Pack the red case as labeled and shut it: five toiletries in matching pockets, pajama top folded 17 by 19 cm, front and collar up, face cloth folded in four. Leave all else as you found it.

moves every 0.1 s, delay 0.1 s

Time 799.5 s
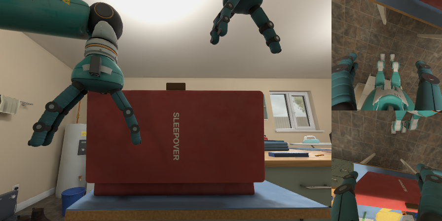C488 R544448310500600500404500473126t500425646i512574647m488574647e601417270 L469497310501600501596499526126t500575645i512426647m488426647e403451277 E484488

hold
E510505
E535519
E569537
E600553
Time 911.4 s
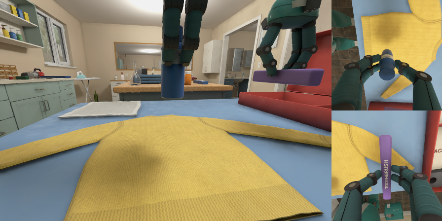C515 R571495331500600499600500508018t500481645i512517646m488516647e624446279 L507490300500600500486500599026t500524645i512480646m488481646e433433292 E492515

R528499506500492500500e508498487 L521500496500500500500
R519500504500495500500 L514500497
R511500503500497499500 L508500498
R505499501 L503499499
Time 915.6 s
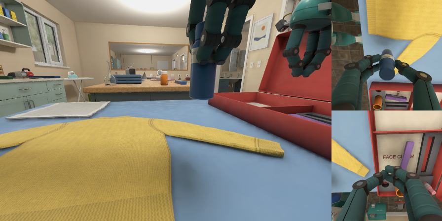C515 R580494333500600500598500517000t500494644i512504646m488503646e627446275 L514490298500600500486500599026t500524645i512480646m488481646e440433293 E492515

Rt500501500m500499499 B499475499
Rt500502500m500498499 B499471499
B499469499
B499470500
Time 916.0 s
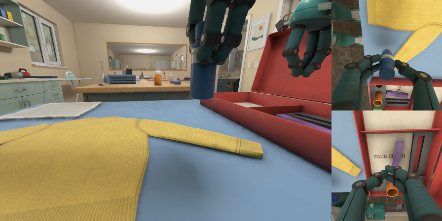C515 R580495333500600500598500517000t500494645i512504646m488503646e626446275 L514490298500600500486500599026t500524645i512480646m488481646e440433293 E492515

B499473500
Rt500502499 B499478499
B500485499
B500493500
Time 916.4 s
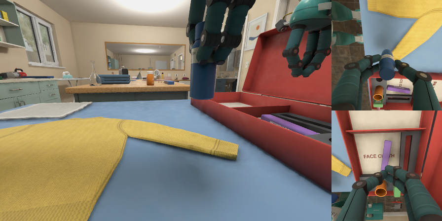C515 R580495333500600500598500517000t500494645i512504646m488503646e626446275 L514490298500600500486500599026t500524645i512480646m488481646e439433293 E492515

hold
hold
hold
hold
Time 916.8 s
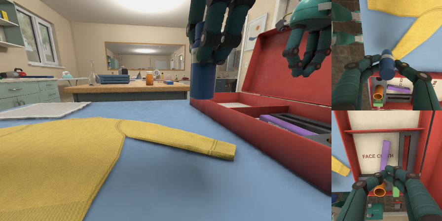C515 R580494333500600500598500517000t500494645i512504646m488503646e626446275 L514490298500600500486500599026t500524645i512480646m488481646e440433293 E492515

hold
hold
hold
L503500500
L506500500
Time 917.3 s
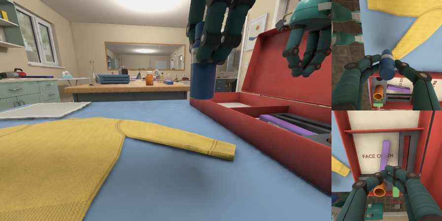C515 R580494333500600500598500517000t500494645i512504646m488503646e626446275 L515490298500600500486500599026t500524645i512480646m488481646e440433293 E492515

L511501499
L516501499
L523502499
L528503499
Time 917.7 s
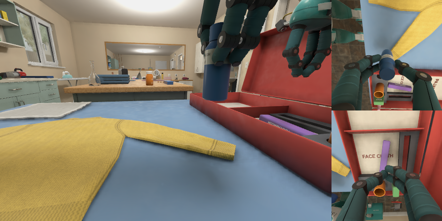C515 R580494333500600500598500517000t500494645i512504646m488503646e626446275 L522491298500600500486500599026t500524645i512480646m488481646e447433293 E492515

L530503499
L530502499
L530502499
L530503499
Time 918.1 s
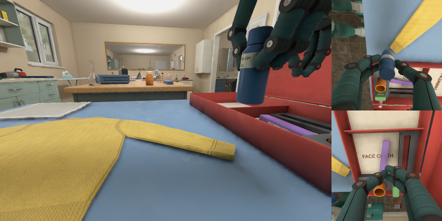C515 R580494333500600500598500517000t500494645i512504646m488503646e626446275 L535492297500600500486500599026t500524645i512480646m488481646e461435292 E492515

L530503499
L530502498
L530502498
L529503498
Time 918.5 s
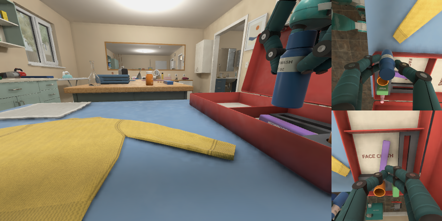C515 R580494333500600500598500517000t500494645i512504646m488503646e626446275 L548493297500600499486501599026t500524645i512480646m488481646e474437288 E492515

L526506499
L522510499
L515516500
L508521500
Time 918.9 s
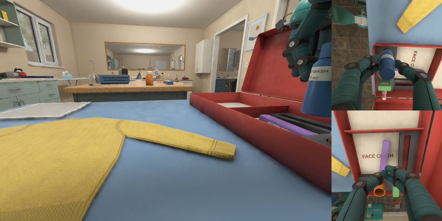C515 R580494333500600500598500517000t500494645i512504646m488503646e626446275 L557498296500600500486500599026t500524645i512480646m488481646e484441284 E492515

L503522500
L501519499
L500513500
L500507500
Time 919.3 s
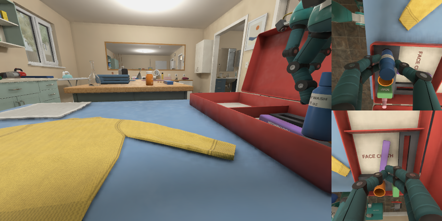C515 R580494333500600500598500517000t500494645i512504646m488503646e626446275 L558506296500600500486500599026t500524645i512480646m488481646e485445285 E492515

L500503500
hold
hold
L500501500
L501502500
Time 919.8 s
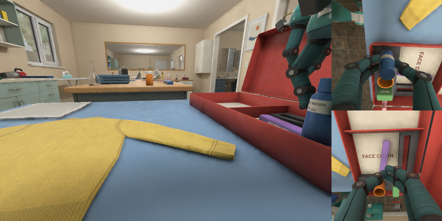C515 R580494333500600500598500517000t500494645i512504646m488503646e626446275 L558507296500600500486500599026t500524645i512480646m488481646e485445285 E492515

L502503500
L503505500501501500500
L502507500
L501509500
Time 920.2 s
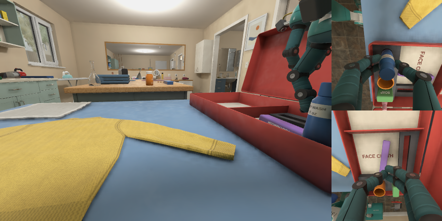C515 R580494333500600500598500517000t500494645i512504646m488503646e626446275 L559509296500600500487500599026t500524645i512480646m488481646e485446285 E492515

L501510500
L501510500
L500510500
L500510500
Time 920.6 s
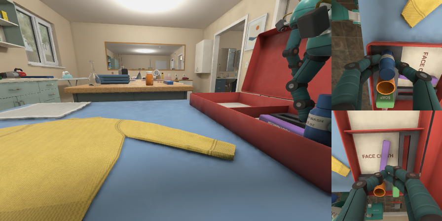C515 R580494333500600500598500517000t500494645i512504646m488503646e626446275 L560513297500600501487500599026t500524645i512480646m488481646e486448285 E492515

L500509500
L500506500
L500504500
L500502500
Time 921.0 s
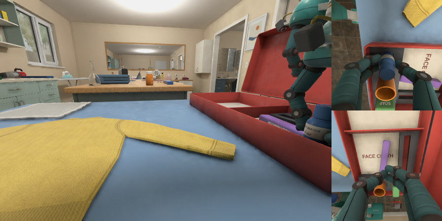C515 R580494333500600500598500517000t500494645i512504646m488503646e626446275 L560517297500600500486500599026t500524645i512480646m488481646e486450286 E492515

L500501500
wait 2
Lt500493498i500505499m500505499
Lt500498500i500502500m500502500
Lt500501500i500499500m500499500
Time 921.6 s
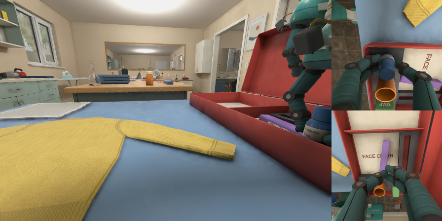C515 R580494333500600500598500517000t500494645i512504646m488503646e626446275 L560517297500600501486500599026t500524645i512480647m488481646e486451286 E492515

Lt500502500i500498500m500498500
Lt500503500i500497500m500497500
Lt500504500i500496500m500496500
Lt500508500i500491500m500490500
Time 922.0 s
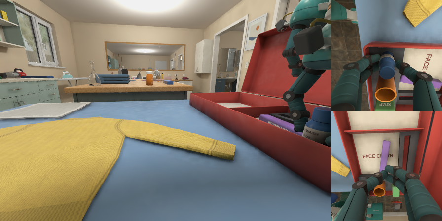C515 R580494333500600500598500517000t500494645i512504646m488503646e626446275 L560517297500600500486500599031t500526646i512478647m488479647e486451286 E492515

Lt500505500
hold
hold
hold
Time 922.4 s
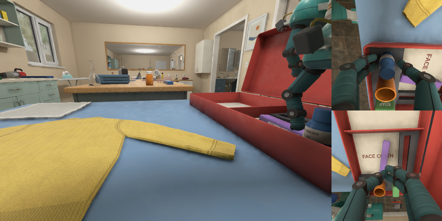C515 R580494333500600500598500517000t500494645i512504646m488503646e626446275 L560517297500600501486500599046t500532646i512469647m488470647e486451286 E492515

hold
L500498500
L500494500
L500488500
L500483500
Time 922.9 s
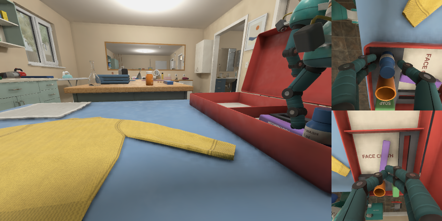C515 R580494333500600500598500517000t500494645i512504646m488503646e626446275 L560515297500600500487500599046t500532646i512469647m488469647e486449285 E492515

L500477500499500501500
L500472500
L497472501
L492475502500502500500
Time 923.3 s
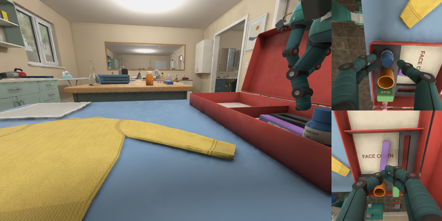C515 R580494333500600500598500517000t500494645i512504646m488503646e626446275 L560505296500600500487500599046t500532646i512469647m488469647e486444284 E492515

L485479503500506500500
L478484505500510500500
L474487505500511500500
L472489505499511500500
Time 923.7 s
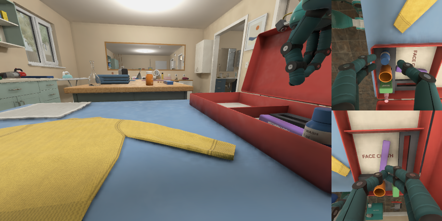C515 R580495333500600500598500517000t500494645i512504646m488503646e626446275 L552496298500600500497500600046t500532646i512469647m488469647e477439287 E492515

L472489506499512500500
L473489506500512500500
L477490505500509501500
L482493503500507501500
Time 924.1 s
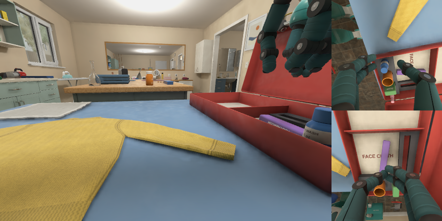C515 R580494333500600500598500517000t500494645i512504646m488503646e626446275 L540491300500600500514500599046t500532646i512469647m488469647e465437291 E492515

L488495502500505500500
L492497502500503500500
hold
hold
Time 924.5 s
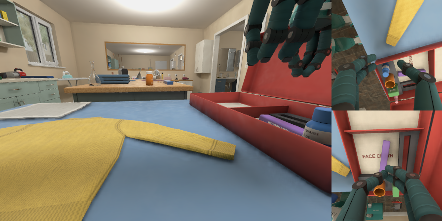C515 R580494333500600500598500517000t500494645i512504646m488503646e626446275 L535489301500600500521500598046t500532646i512469647m488469647e462436292 E492515

hold
Rt500499500i500502500m500501500 L498500500500501500500
R500501499t500488501i500513501m500513501 L495499501501503499500
R499502498500501500500t500476501i500525501m500525501 L490497502502505497500
R499503497500502500500t500476500m500522500 L486496503503507496500
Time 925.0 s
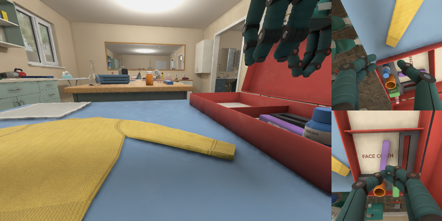C515 R580495332500600500599500517003t500489645i512509647m488508647e626446275 L534489302501600501523499597046t500532646i512469647m488469647e458436292 E492515

R499504496500502500500t500480500i500520500m500522500 L481495505505510495500
R499505496500502500500 L476495506506512494500
R499505496500502500500i500507499 L474495506506513493500
R498505496500502500500 L474494506506513493500
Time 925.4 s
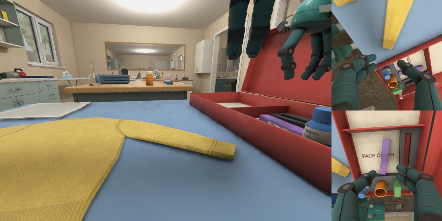C515 R580497331500600500599500514049t500466646i512532647m488532647e627446273 L525487304510599508538489592046t500532646i512469647m488469647e443436294 E492515

R498505495500502500500 L474494506506513493500
R499505495500502500500 L475494506506513493500
R499504495500503500500 L475494506506513493500
R499504496500503500500 L474495506506514493500
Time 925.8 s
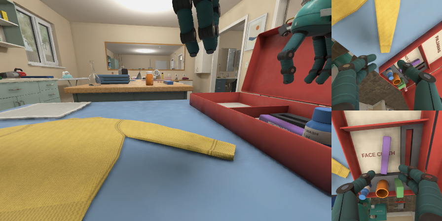C515 R579499329500600500599500511052t500465646i512534646m488534647e628446272 L514484307523596514553475581046t500532646i512469647m488469647e425439293 E492515

R498505496500502500500 L474495506506514493500
R498505495500502500500 L474494506506513493500
R499505495500502500500 L474494506506513493500
R499505495500502500500 L474495506506513493500
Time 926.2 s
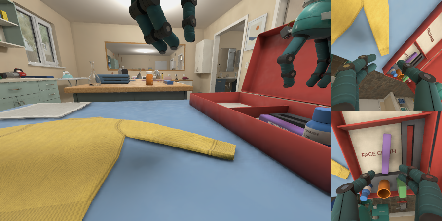C515 R579501327500600500600500507052t500465646i512534646m488534647e628446271 L503482309536592518565462566046t500532646i512469647m488469647e408444288 E492515

R499505496500502500500 L475495507506513493500e466512483
R499505496500503500500 L475495507506513493500e468512482
R499505496500503500500 L474494507506513493500e469513481
R499504496500502500500 L474494507507513493500
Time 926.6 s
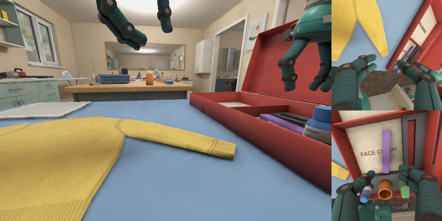C515 R578503325500600500600500503052t500465646i512534646m488534647e629446270 L492479312549585518571449548046t500532646i512469647m488469647e393450280 E492515

R498505495500502500500 L474496506506513493500
R498505495500502500500 L475495506506513493500
R499505495500502500500 L475495507506513493500
R499505496500502500500 L475495507506513494500
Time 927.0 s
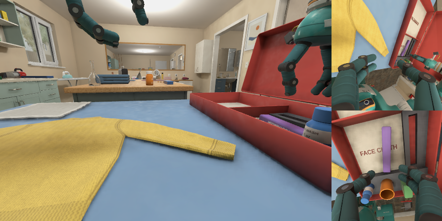C515 R577505323500600500600500501052t500465646i512534646m488534647e629446270 L483477315560579515573439531046t500532646i512469647m488469647e385455273 E492515

R499504497500502500500 L479496506505512495500
R499503497500502500500 L484497505504509495500
R499502498 L489498503503506497500
L493499502502503498500
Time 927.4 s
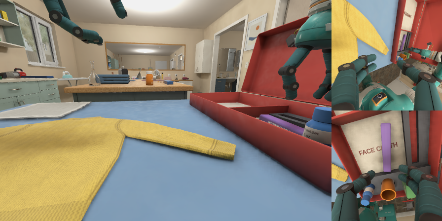C515 R577507321500600500600500497052t500465646i512534646m488534647e630446269 L473475317569572510571430513046t500532646i512469647m488469647e379460267 E492515

hold
L500500500500501500500
hold
hold
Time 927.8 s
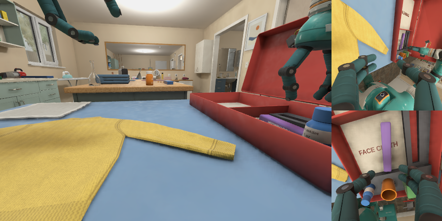C515 R577507321500600500600500497052t500465646i512534646m488534647e630446269 L472474318570571509570429510046t500532646i512469647m488469647e378461267 E492515

R500502499t500504500i500496501m500496500
R500504499t500503499i500498500m500497499
R501506500t500507499i500496500m500495499
R501509500t500501500i500499500m500499500
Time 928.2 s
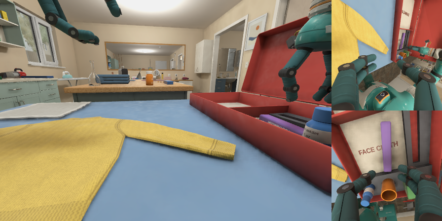C515 R577508321500600500600500497048t500467646i512532647m488532647e630446269 L472474318570571509570430510046t500532646i512469647m488469647e378460267 E492515

R500513499t500504500i500497500m500497500
R500516499t500499500i500499500m500500501
R500517499t500499500
R500518499m500501500
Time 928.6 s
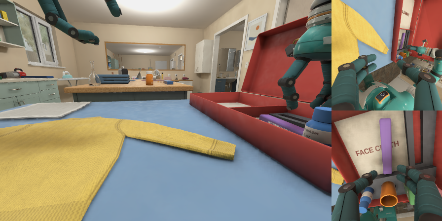C515 R577514321500600500600500497042t500470645i512530647m488529647e630448269 L472474318570571509570430510046t500532646i512469647m488469647e378460267 E492515

R501517500
R501517500
R500517499500501500500
R500517499
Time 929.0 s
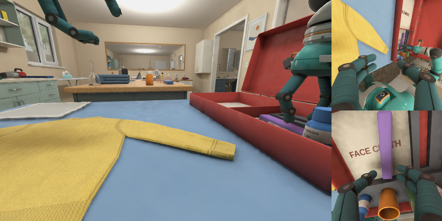C515 R577521321500600500600500497044t500469645i512530647m488530647e630450270 L472474318570571509570430510046t500532646i512469647m488469647e378460267 E492515

R500514500
R501511499
R500507499
R500504500
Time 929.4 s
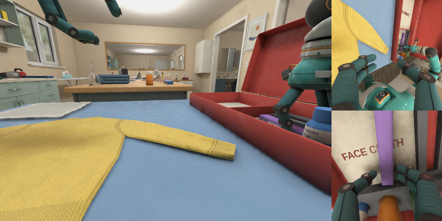C515 R577527321500600500600500496044t500469645i512530647m488530647e630451271 L472474318570571509570430510046t500532646i512469647m488469647e378460267 E492515

R500502500
hold
hold
Rt500504500i500496500m500496500
Ri500495500m500495500
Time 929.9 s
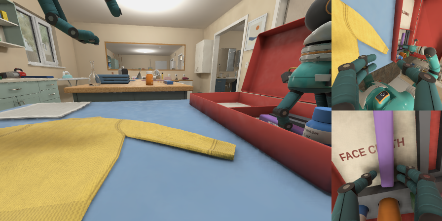C515 R577528321500600500600500496043t500470645i512530647m488530647e630451271 L472474318570571509570430510046t500532646i512469647m488469647e378460267 E492515

Rt500504500i500495500m500495500
Rt500504500i500495500m500495500
Rt500504500i500495500m500495500
Rt500504500i500495500m500495500
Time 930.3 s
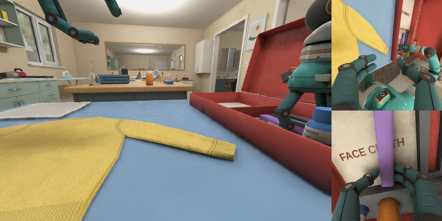C515 R577528321500600500600500496032t500475645i512523647m488524647e630451271 L472474318570571509570430510046t500532646i512469647m488469647e378460267 E492515

Rt500504500i500495500m500495500
Rt500504500i500495500m500495500
Rt500501500i500499500m500499500
Rt500505498i500496498m500496498
Rt500510496i500492497m500493497
Rt500513495i500490496m500490496
Rm500491497
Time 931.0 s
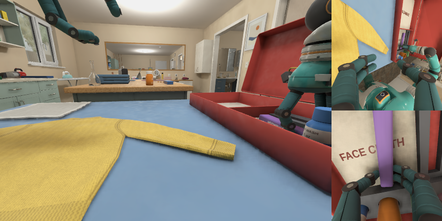C515 R577528321500600500600500496026t500477645i512520646m488520646e630451271 L472474318570571509570430510046t500532646i512469647m488469647e378460267 E492515

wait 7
R500497500
R500494500
R500487500
R500481501
